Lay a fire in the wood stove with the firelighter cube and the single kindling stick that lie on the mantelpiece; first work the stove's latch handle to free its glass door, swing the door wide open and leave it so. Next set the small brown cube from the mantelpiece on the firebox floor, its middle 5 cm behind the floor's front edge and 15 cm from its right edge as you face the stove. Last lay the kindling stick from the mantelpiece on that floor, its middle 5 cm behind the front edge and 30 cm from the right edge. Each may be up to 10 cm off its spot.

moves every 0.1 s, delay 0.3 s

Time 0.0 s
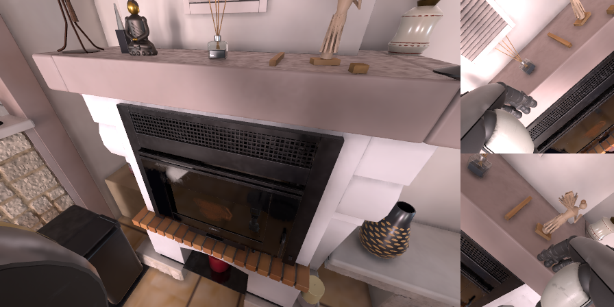C534 R533483322500600500534500594081t513490603i518589604m503590605r489590602l476588586e582471253 L457475319500600500465500406081t513510603i518411604m503411605r489410602l476412586e399479260

hold
R506504499501500502500t500503501i500497501m500496500r500496500l500497501 L499504502500501499500t500497501i500503501m500504500r500504500l500503501
R516511497502500505500t500507501i500493501m500493500r500493500l500495503 L498509505500502498500t500496501i500505501m500505500r500505500l500503502
R529522493503500510500t500510501i500490501m500490500r500490500l500493504 L497516509500505496500t500495501m500505500r500505500
R540532489504500515500t500511500i500490500m500489500r500490500l500494503 L497522512501507494500t500495500i500505500m500505500r500505500
R544538486504500517500t500510500i500490500m500489500r500489500l501494503 L496527514501508493500t500494501i500502500m500501500r500504500l500502501
R542541484503500518500i500497500m500498500r500494500l501495502 L497528514501508494500t500480501i500510501m500505500l500503502
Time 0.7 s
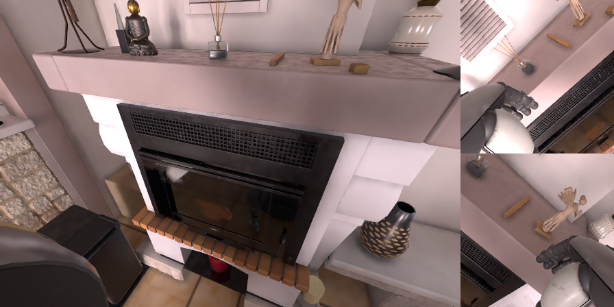C534 R537486321495600502534500594077t513495605i518583606m503584605r490584602l476584588e586473252 L457477321502600500463501407080t513507604i518415605m503415605r490414602l476414587e398481261

R540542483503500518500t501522499i500489500m500494500r500496500l500495502e550546464 L497528513501508494500t500497500i500501500m500501500l500502501
R539543483502500518500t500502500i500499500m500498500r500499500l500499500e543548460 L498528513501509493500t500486500i500508501m500505500l500502501
R539544484502501517500t500509499i500495500m500495500r500499500l500498500e536551459 L499528514501509493500t500509499i500496499m499500500
R539545486502501517500t499491500i500503500m500499500e529552457 L499528515501509494500m500499500
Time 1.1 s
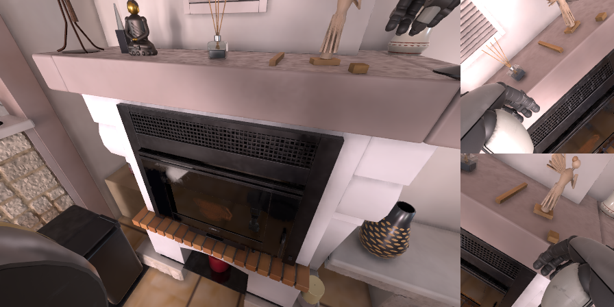C534 R552500316473596507534503594056t513505605i518574606m503574605r490573602l477577591e611489242 L455487326510599501454506411067t513498605i518420606m503418605r490418602l476416588e390492267

R539545488503501517500m500501500 L499528516501508494500
R538546489503502517500t500493500m500501500l500500499 L500527515500508494500m500499500
R536548490504503516500l500500499 L500527516500508494500
R534549491505504515500l500500499 L501527517500509494500
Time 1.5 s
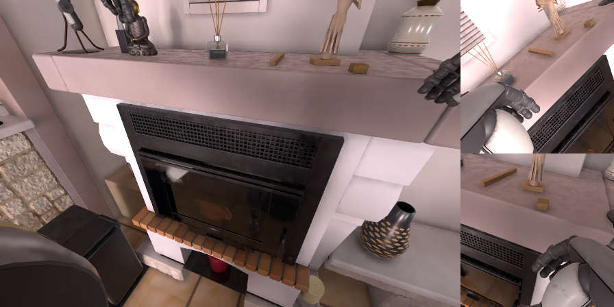C534 R570521309447584511533509594046t512512605i518570606m503571605r490572602l478571593e627510224 L455500333521598500443513419067t513499605i518420605m503420605r490419602l477419589e384506273

R531552492505506515500l499504499 L501527517500509494500
R527554495506507516500 L501526517500508494500
R523556498506509516500 L502526517500508494500
R518557501506511516500l500500499 L503526517500508494500
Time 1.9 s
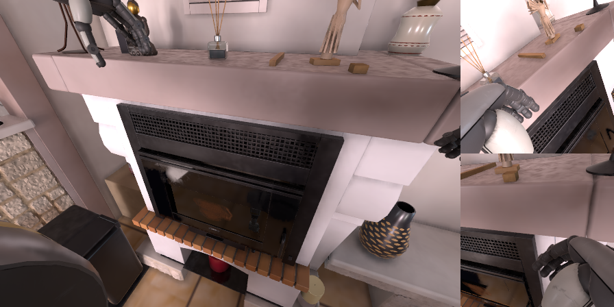C534 R585541306429568519535511593052t513507604i518572606m503572605r490572602l478568593e631530205 L456512339530595497434518427070t513502605i518419605m503419605r490419602l477419589e382518278

R513558504505513515500l500500499 L504527517500508495500
R509559506503514514500 L505527516500507495500
R506555508502514512500l499505498 L505525514500506495500
R503548509501512510500 L505523511500505496500
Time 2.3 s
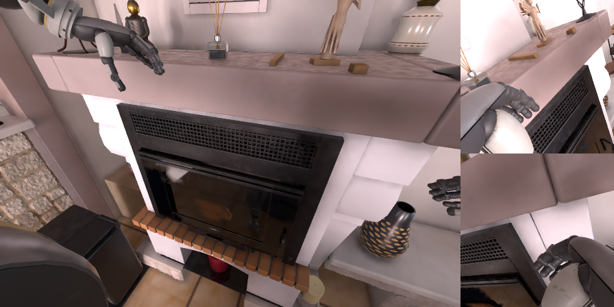C534 R593562305420550532544512589052t513507604i518572606m503572605r490572602l478571593e629538192 L457522346536593494428524434070t513502605i518419605m503419605r490419602l477419589e381526281

R500542509500511509500e505501523 L505521510500505497500e502500502
R499546511499512509500e506502532 L506522510500504498500e503496505
R499551515499514508500l499500500e506509540 L508525510500504498500e504493506
R495557518498515508500l499503499e503519546 L509528511499503499500
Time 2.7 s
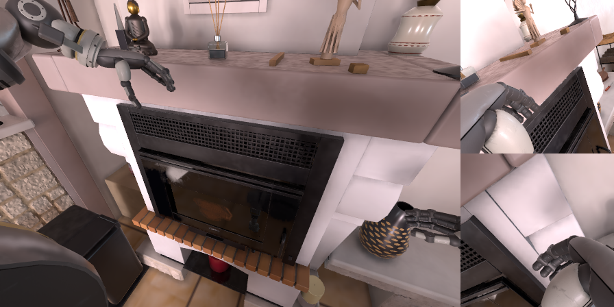C534 R595586309420533550558520579052t513507604i518572606m503572605r490572602l478570593e630541196 L459533352542590490424529442070t513502605i518419605m503419605r490419602l477419589e382527283

R492555521497516506500l500500499e500522549 L510528511
R487551524496516504500l499504499 L511527510499499502500
R483548528495517503500 L511527509499498504500
R479545530493518500500 L512527509498496506500
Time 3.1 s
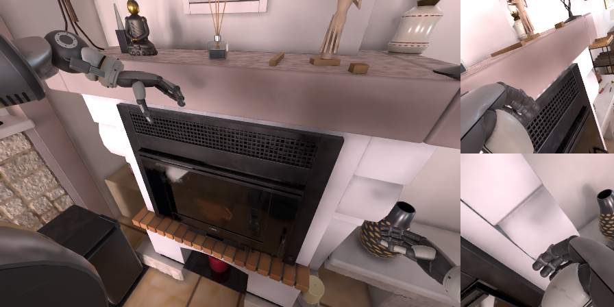C534 R594608316428525565570530565052t513507604i518572606m503572605r490572602l478569593e632545212 L463544356544589487422530446070t513502605i518419605m503419605r490419602l477419589e383524285

R475544529490518498500l500500499 L514526510498494507500
R471542527489518495500l500500499 L514523509498493508500
R468541524488518492500 L512521508499492510500
R464540522487517489500l499505498 L510518507499491510500
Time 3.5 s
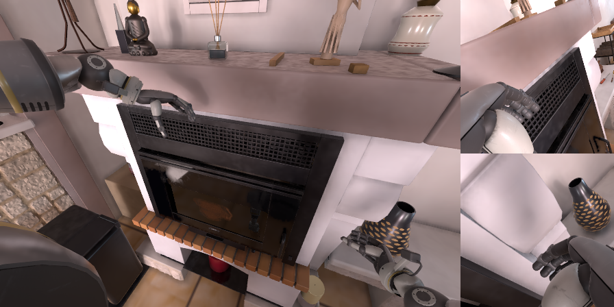C534 R586628329446530579583536543052t513507604i518572606m503572605r490572602l477571593e627555236 L467556360538591486422524442070t513502605i518419605m503419605r490419602l477419589e387519290

R462538519488517487500 L508515506499491510500
R459534514489517485500 L505513504500491510500
R457530510490516484500 L502512504500491510500
R460522504492514485500l500500499 L500509503500492509500
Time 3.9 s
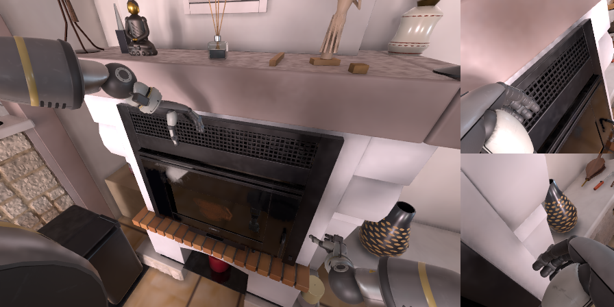C534 R573647339472549582594529515052t513507604i518572606m503572605r490572602l478570593e611567261 L472565364527596488427512432070t513502605i518419605m503419605r490419602l477419589e394509295

R466515500495512488500 L498506502501494507500
R474509498496509491500 L497503501501496505500
R481505497497507494500l499505498 L497502500501497503500
R489502498 L498501500500498502500
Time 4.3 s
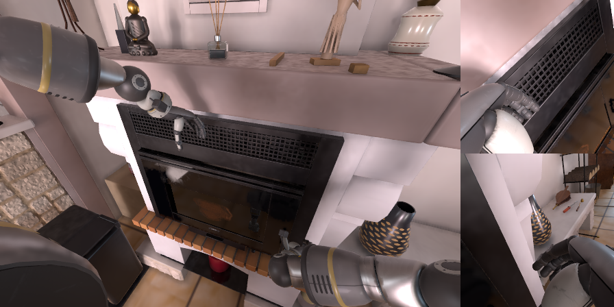C534 R557659342502562578599508491052t513507604i518572606m503572605r490572602l478569593e585581276 L472569365515598490435502424070t513502605i518419605m503419605r490419602l477419589e404497298

R496502499500501499500
hold
hold
Rl500500499
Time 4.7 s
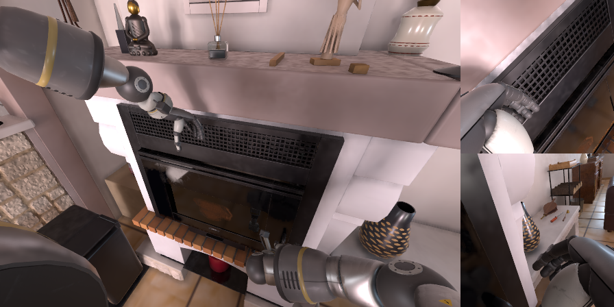C534 R551661340513564575598500483052t513507604i518572606m503572605r490572602l478570593e572586279 L471570366511599491438500421070t513502605i518419605m503419605r490419602l477419589e408492297

R500502501l499503499e500501502 L500503500e498505500
R500509501e500508501 L500510500e492518501
R500517500e501518500 L500517501e487532502
R500523499e501525499 L500524501e487539503
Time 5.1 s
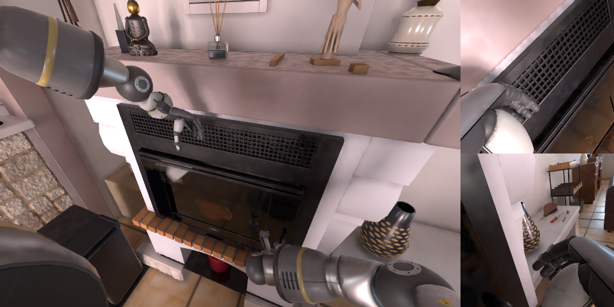C534 R551661341513564576598500483052t513507604i518572606m503572605r490572602l478569593e571586279 L471570366511599491438500421070t513502605i518419605m503419605r490419602l477419589e408491297

R500529499499500500500e500528499 L500529501e489540505
R500527500e501527501 L501527501e491536504
R499525500e503526503 L501524501499500500500e493533504
R500522500e505525504 L500522501e493531503
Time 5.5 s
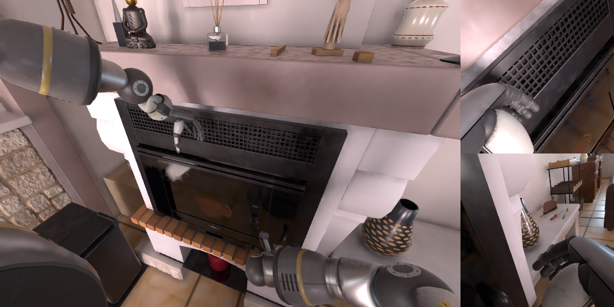C534 R550662340513564575598500483052t513507604i518572606m503572605r490572602l478570593e571586278 L471572365511599491438500421070t513502605i518419605m503419605r490419602l477419589e404496298

R500523499e505525504 L500523500e493531503
R500522500e506524505 L500522500e493530503
R500522500e506525506 L500522500e493531503
R500520500e508524507 L500521500e493531503
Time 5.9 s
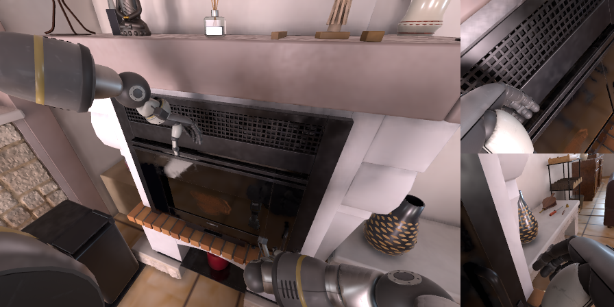C534 R549664337513565575598500483052t513507604i518572606m503572605r490572602l478570593e571589276 L470573363511599490438499421070t513502605i518419605m503419605r490419602l477419589e400502297

R500520500e508524507 L500520500e492532503
R500518501e509524508 L500518500e491533502
R500513501e512522510 L500512499501500500500e490535500
R501505502e510514509 L500505498e491528498
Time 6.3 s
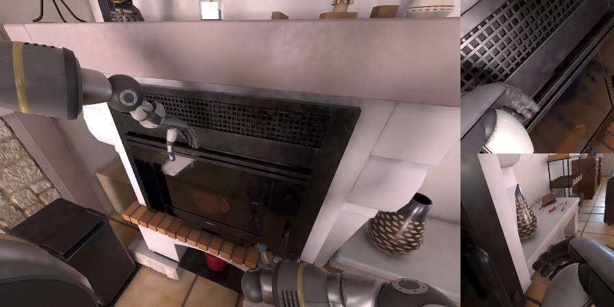C534 R547663331513565575598500483052t513507604i518572606m503572605r490572602l478570593e571589273 L468573357511599490438499421070t513502605i518419605m503419605r490419602l477419589e394505292

R501499502501500500500 L499499498501500500500e495514498
Le499502499
hold
L501503501
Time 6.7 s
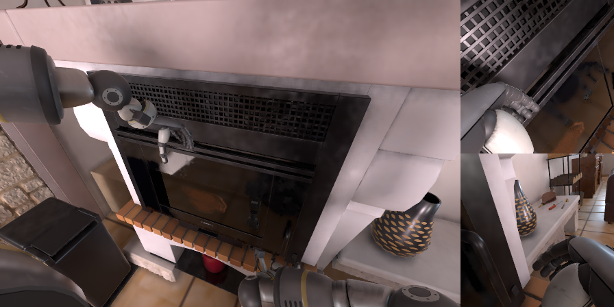C534 R545661325513565575598500483052t513507604i518572606m503572605r490572602l478570593e574590271 L466570351511599491438500421070t513502605i518419605m503419605r490419602l477419589e388511286

R500502500
R501504504t500504500i500498500m500496500r500497500l499502499
R502509512t500505500i500496500m500495500r500495500l499501499
R504515520t500505500m500495500r500495500l499501499
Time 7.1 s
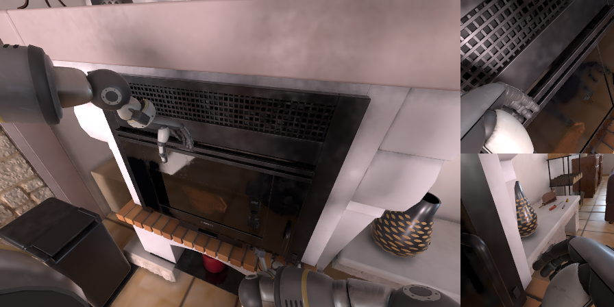C534 R545660326513564576598500483052t513507604i518572606m503572605r490572602l478570593e574590271 L466569351511599492438500421070t513502605i518419605m503419605r490419602l477419589e388512286

R505518526t500505500i500496500m500495500r500495500l499502499
R506517527t500504500i500495500m500495500r500495500l499502498
R505514523t500504500i500495500m500495500r500495500
R504511517t500504500i500494500m500495500r500495500l500506498
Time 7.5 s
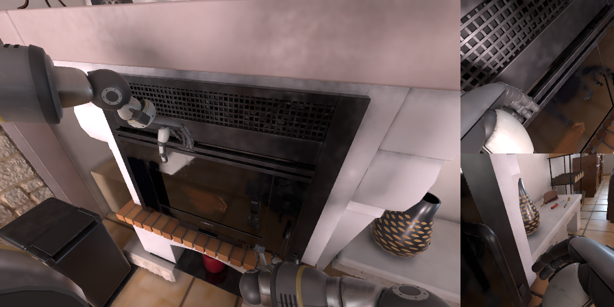C534 R547664332513564575598500483043t513512604i518568606m503567605r490567602l477568593e571591272 L466569351511599492438500421070t513502605i518419605m503419605r490419602l477419589e388511286

R503508512t500504500i500494500m500495500r500495500
R503504507t500504500i500493500m500495500r500495500
R501501503t500504500i500493500m500495500r500495500l500501500
Rt500504500i500493500m500495500r500495500
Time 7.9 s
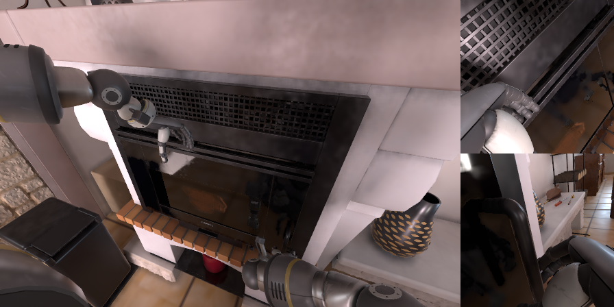C534 R549670341513564575598500483032t513517604i518562606m503560605r490561602l477573592e563593273 L466569351511599492438500421070t513502605i518419605m503419605r490419602l477419589e388511286

Rt500504500i500493500m500495500r500495500
R499501500500500501500t500504500i500493500m500495500r500495500
R498501501501500503500t500504500i500493500m500495500r500495500
R496500502502500506500t500504500i500493500m500494500r500499500
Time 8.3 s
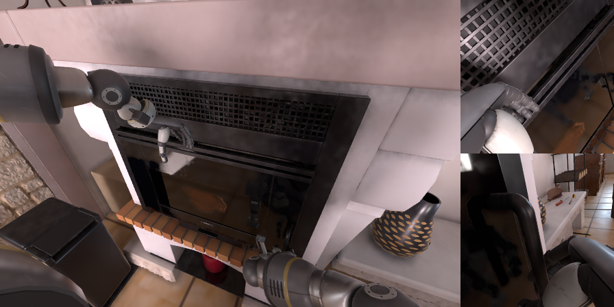C534 R549670343513564575598500483020t513521605i518553606m504554605r490555602l477575591e561593273 L466569351511599492438500421070t513502605i518419605m503419605r490419602l477419589e388511286

R493500503503500509500t500504500i500494499m500494500r500499499
R490499504504500512500t500504500i500496499m500494500
R487498504506500515500t499504500i500497499m500495499
R486497504506500516500t499504500
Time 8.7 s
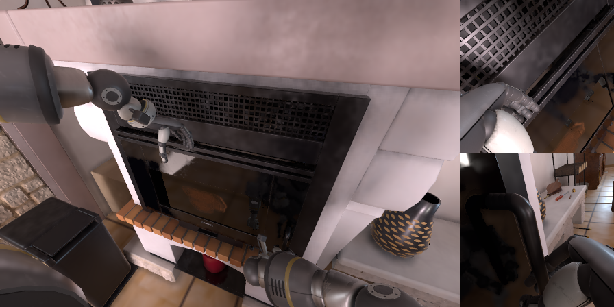C534 R548671343511564576598505483010t513525605i518546606m504548606r489554603l477575591e562593273 L466569351511599492438500421070t513502605i518419605m503419605r490419602l477419589e388512286

R486496504506500516500t500505500m500498499
R486496504506500517500t500505500 L499500500
R486495504507500517500t500505500r500499500
R487494504507500517500t500503499i499497499m500497499l500499500
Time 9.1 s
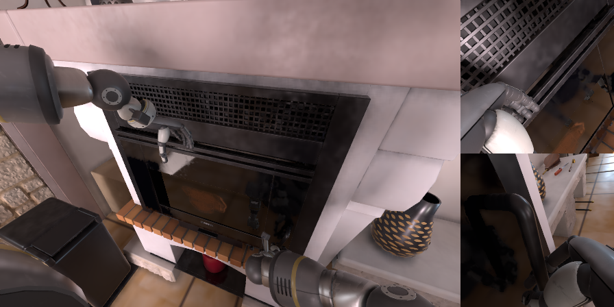C534 R544670345499559581595525483002t512530605i518544606m503544606r489554602l477575591e566592272 L466569351511599492438500421070t513502605i518419605m503419605r490419602l477419589e388511286

R487493504506500517500t502515493i499490496m500494497r500497499l500498501
R488492504506500517500t504528483i498482491m501490494r500495498l500498501
R488491503507500517500t506534476i498477487m501487492r501493498l500497501
R489491502507500517500t506531479i497477487r501493498l500499500
